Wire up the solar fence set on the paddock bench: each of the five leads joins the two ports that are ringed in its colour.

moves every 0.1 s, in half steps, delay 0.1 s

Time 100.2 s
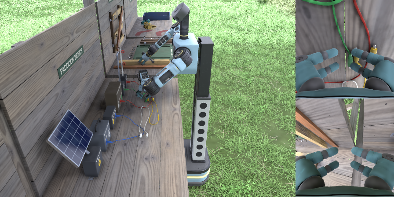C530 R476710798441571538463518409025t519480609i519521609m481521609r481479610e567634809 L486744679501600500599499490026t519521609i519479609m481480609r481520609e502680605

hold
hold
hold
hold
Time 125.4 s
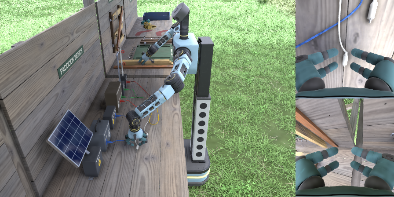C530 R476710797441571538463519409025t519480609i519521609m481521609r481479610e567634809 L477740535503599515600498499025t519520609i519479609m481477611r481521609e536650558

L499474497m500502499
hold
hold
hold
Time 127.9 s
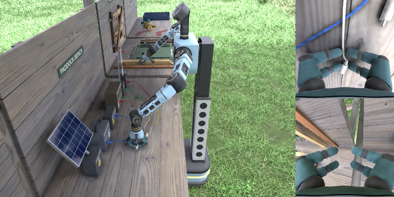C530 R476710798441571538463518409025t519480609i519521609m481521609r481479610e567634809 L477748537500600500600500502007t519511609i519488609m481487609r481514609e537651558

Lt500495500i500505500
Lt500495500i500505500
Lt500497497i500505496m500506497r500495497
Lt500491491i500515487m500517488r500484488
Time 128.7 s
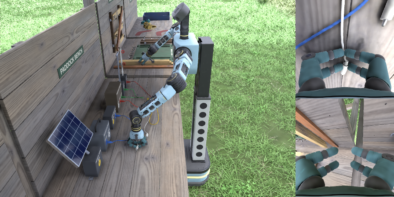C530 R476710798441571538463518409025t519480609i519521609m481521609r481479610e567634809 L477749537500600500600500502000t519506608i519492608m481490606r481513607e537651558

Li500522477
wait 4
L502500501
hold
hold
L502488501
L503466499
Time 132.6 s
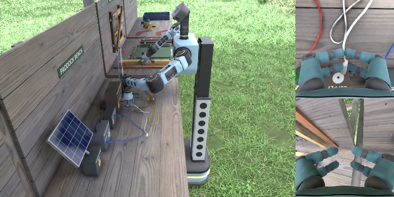C530 R476710798441571538463518409025t519480609i519521609m481521609r481479610e567634809 L459736635500600500493500400000t519506608i519492608m481490606r481512607e507661579

hold
L501498496
hold
hold
hold
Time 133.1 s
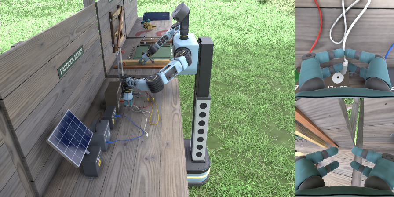C530 R476710798441571538463518409025t519480609i519521609m481521609r481479610e567634809 L459736635500600500493500400000t519506608i519492608m481490606r481512607e507661579

L495508515502488501500
L485518531501478503500
L478520537501468503500
L476516532501468503500
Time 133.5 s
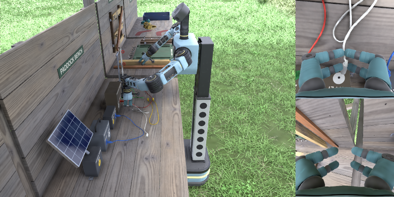C530 R476710798441571538463518409025t519480609i519521609m481521609r481479610e567634809 L457738638500600500501500400000t519506608i519492608m481490606r481512607e506662581

L478508520501478503500
L482504509
L485500501499496502500
L487498500
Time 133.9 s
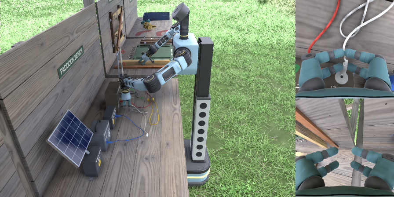C530 R476710798441571538463518409025t519480609i519521609m481521609r481479610e567634809 L453739641499600501513501401000t519506608i519492608m481490606r481512607e503665585

L487498500
L487498500
L487500500
L487498500
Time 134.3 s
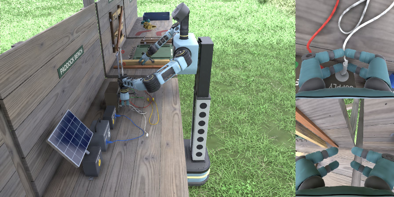C530 R476710798441571538463518409025t519480609i519521609m481521609r481479610e567634809 L450739641499600500514500401000t519506608i519492608m481490606r481512607e502665587

L485498499
L483498500
L481500500
L479500499
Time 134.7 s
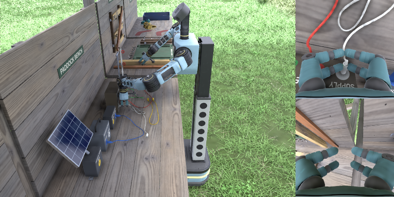C530 R476710798441571538463518409025t519480609i519521609m481521609r481479610e567634809 L449739641498600500514500401000t519506608i519492608m481490606r481512607e502665588

L484500498
hold
hold
L488500498
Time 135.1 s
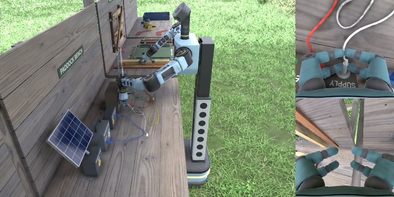C530 R477710798440571538463518409025t519480609i519521609m481521609r481479610e567634809 L448739642498600500514500401000t519506608i519492608m481490606r481512607e501665590

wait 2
L497500497
L505500498
L507500498
hold
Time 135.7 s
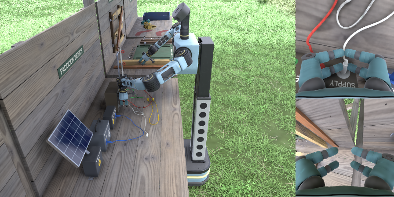C530 R476710798441571538463518409025t519480609i519521609m481521609r481479610e567634809 L448739642498600500514500401000t519506608i519492608m481490607r481512607e501665589

L505500498501500498500
hold
hold
Lt500485486m500520480
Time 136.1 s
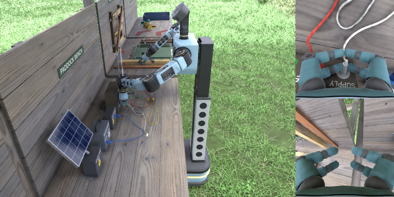C530 R476710798441571538463518409025t519480609i519521609m481521609r481479610e567634809 L448739642498600500514501401000t519506608i519492608m481490607r481512607e501665588

Lt500491491i500516485m500515487r500484486
L503500499t500504498i500501496m500502497r500497497
Lt500513501i500489501m500491502r500507502
Lt500515502i500486502m500490502r500509502
Lt500514503i500486503m500490503r500509503
Lt500505501i500493501m500494501r500506501
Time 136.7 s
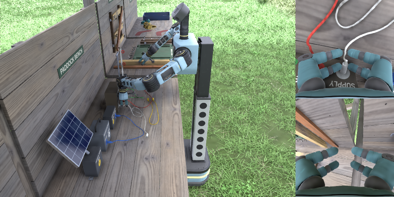C530 R476710798441571538463518409025t519480609i519521609m481521609r481479610e567634809 L449739641499600500514501401015t519516608i519485608m481484608r481516608e502665588

Lm500498500r500502500
Lt500498500i500501500
Li500501500m500501500r500499500
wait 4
L523472495e504482482
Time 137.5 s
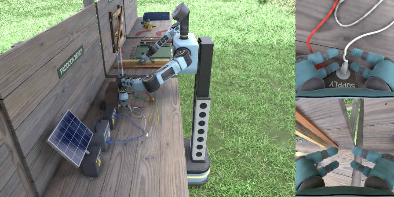C530 R476710798441571538463518409025t519480609i519521609m481521609r481479610e567634809 L448739642499600500514501401025t519520609i519480609m481479609r481521609e502665589

L544446495501500503500
L562428492504494518500
L567430490507488539500
L563442472512478557500
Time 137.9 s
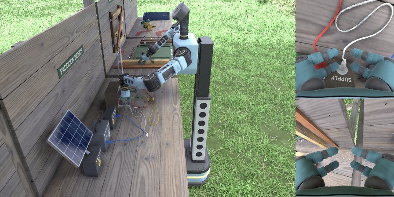C530 R476710798441571538463518409025t519480609i519521609m481521609r481479610e567633809 L454733641495600501514501401025t519520609i519480609m481479609r481521609e504661583

L558458451514470567500
L557476423514456556500
L560490398514444537500
L562504380513434511500
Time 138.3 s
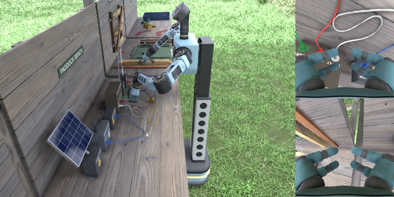C530 R476710798441571538463518409025t519480609i519521609m481521609r481479610e567634809 L463724634461592503528515405025t519520609i519480609m481479609r481521609e521657566

L560512368513426492500
L557516363515422486500
L556516361515418488500
L556516361513420494500
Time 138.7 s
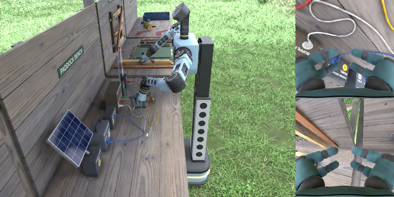C530 R476710798441571538463518409025t519480609i519521609m481521609r481479610e567634809 L473726612460591494564523427025t519520609i519480609m481479609r481521609e538650557

L554514360510422497500
L553516364510430489500
L553518370516438478500
L547524385527452461500
